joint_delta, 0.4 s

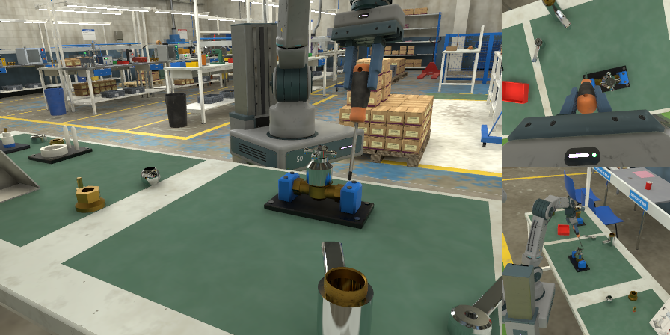R joints 40 12 24 102 -23 53 -115, 519 -219 254, 17 -30 -94, -94 -34 -7, 31. Torso joints 535. Base. Camera 964 -731 325, -80 51 -32, 54 84 -4

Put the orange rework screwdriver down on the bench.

R353569464587131381838494 B500500500
